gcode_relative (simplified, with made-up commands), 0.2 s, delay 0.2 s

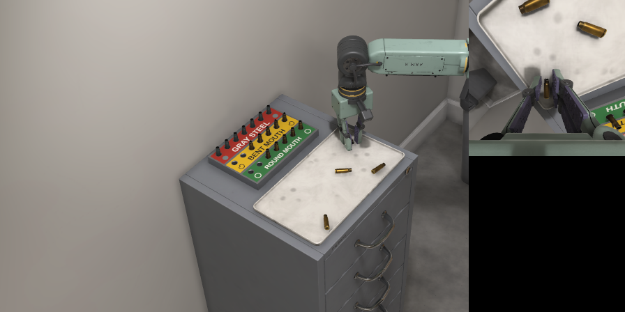R 690 -140 802, 0 0 -100, 49 87 0, 19. Base. Camera -59 950 1998, 54 -50 -68, -74 -66 -10

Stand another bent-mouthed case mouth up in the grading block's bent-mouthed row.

G91 G1 X0.0 Y0.0 Z0.0 A0.0 B0.0 C0.0 S8.2
